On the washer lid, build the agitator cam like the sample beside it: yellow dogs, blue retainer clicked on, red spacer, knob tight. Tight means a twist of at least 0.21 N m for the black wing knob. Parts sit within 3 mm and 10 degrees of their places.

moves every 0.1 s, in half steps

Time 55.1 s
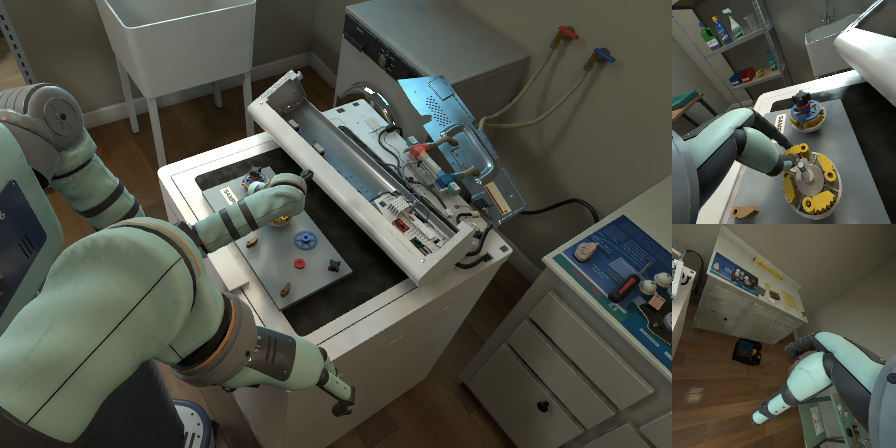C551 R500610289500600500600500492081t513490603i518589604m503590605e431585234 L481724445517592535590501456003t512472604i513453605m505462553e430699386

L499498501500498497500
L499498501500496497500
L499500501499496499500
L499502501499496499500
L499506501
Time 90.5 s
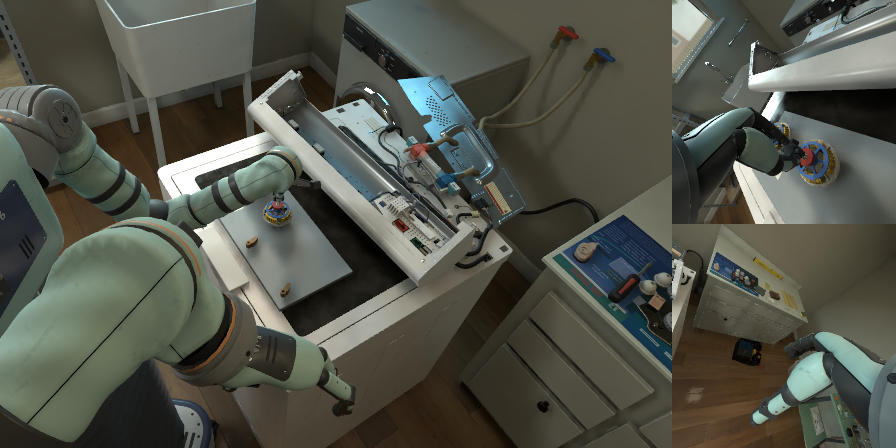C551 R500610289500600500600500492081t513490603i518589604m503590605e431585234 L487714443500600499520499402007t513473604i513446605m506462552e426702406

hold
L497498500503500500500
hold
hold
hold
hold
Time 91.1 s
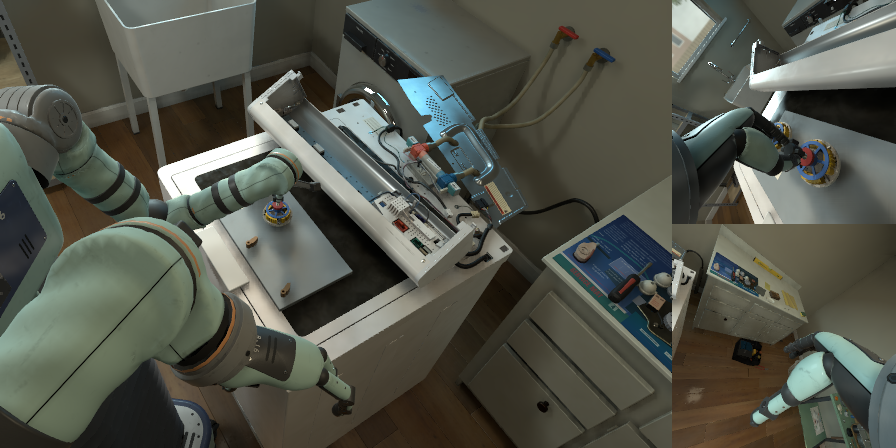C551 R500610289500600500600500492081t513490603i518589604m503590605e431585234 L487715443500600501520501402007t513473604i513446605m506462552e425702406

L499498501497500500500
L499500501
L499504501
L497508500
L497510500e492502512
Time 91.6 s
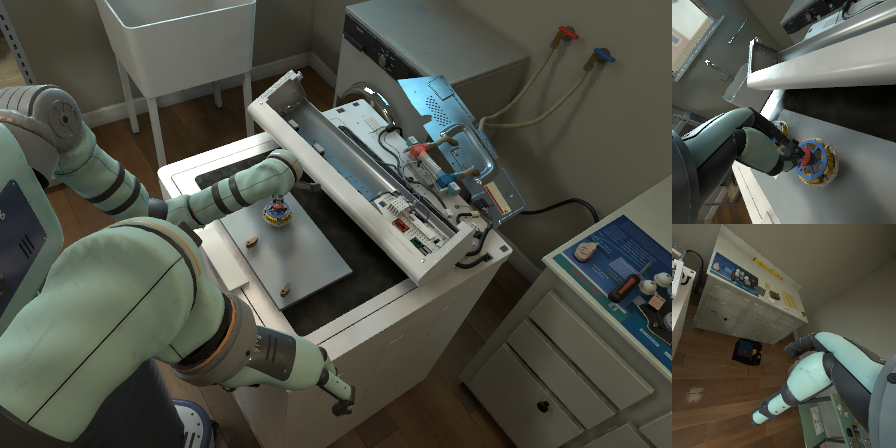C551 R500610289500600500600500492081t513490603i518589604m503590605e431585234 L487717443500600499520500402007t513473604i513446605m506462552e425702407

L497508500
L497506500
L497504500
hold
hold
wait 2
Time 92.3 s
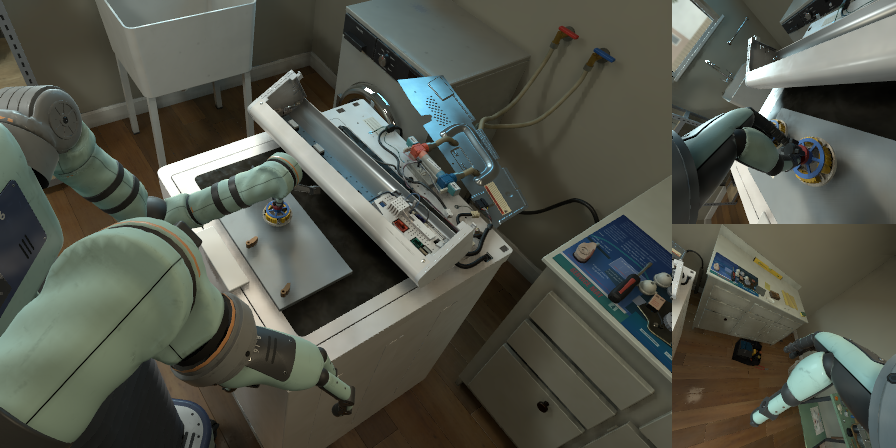C551 R500610289500600500600500492081t513490603i518589604m503590605e431585234 L487718443500600500520500402007t513473604i513446605m506462552e424702408

L499498501
L499498501499502499500
L499498501499508499500t502488496i501512496
L497498500500520500500
L499498501500544500500
L500500503500570500500e435490607
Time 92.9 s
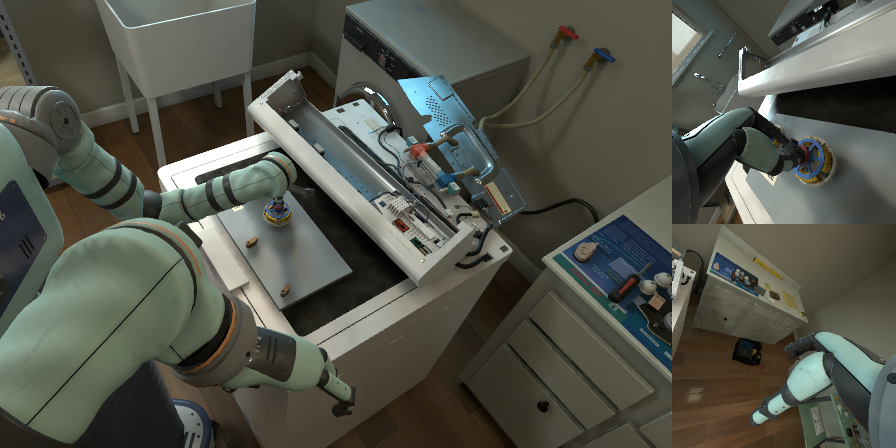C551 R500610288500600500600500492081t513490603i518589604m503590605e431585234 L488718443500600500502500400007t514473604i513446605m506462552e419703415

L497500503499588499500
L496500501497600500500
L497500500497604500500
L499500501497602500500
L500500500497602500500t498488497
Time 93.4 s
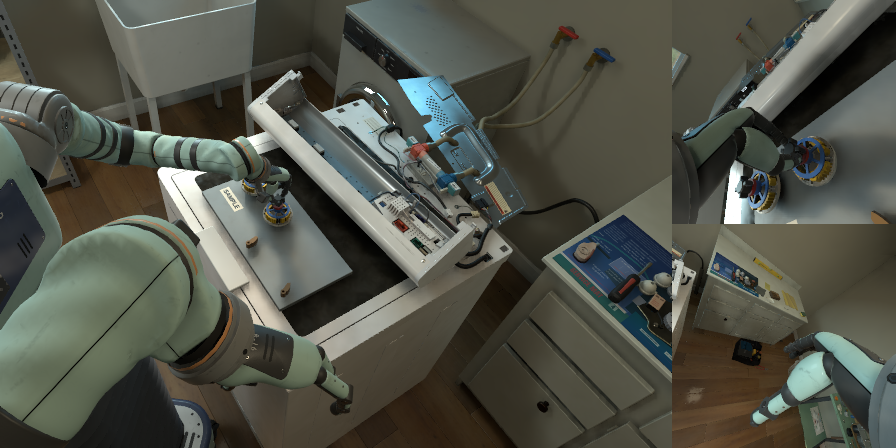C551 R499610289500600500600500492081t513490603i518589604m503590605e431585234 L487719444499600500423499437007t516473604i513447605m506462552e399688450

L499500499497604500500
L499500499497604500500
L499500499497604500500
L497500500497602497500
L499500501497600497500e526464517
